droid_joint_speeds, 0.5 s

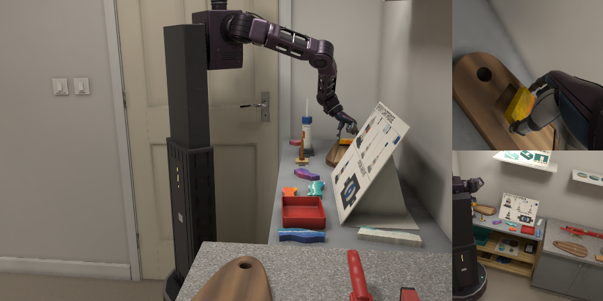R joints 72 26 -125 71 46 -70 106, 520 -245 905, -21 -27 -94, 79 -61 -1, 42, tips 13 2 105, 13 76 106, 5 37 53, -9 36 47, -18 35 43. Torso joints 859. Base. Camera -701 -1571 1330, 42 87 -26, 90 -44 -3

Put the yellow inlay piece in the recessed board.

[-0.09, -0.08, 0.02, -0.18, -0.01, 0.06, -0.03, 0.66, 0.000, 0.000, 0.000, 0.000, 0.000, 0.000, 0.000, 0.000, 0.000, 0.000, 0.000, 0.000, 0.000, 0.000, 0.000, 0.000, 0.000, 0.000, 0.000]
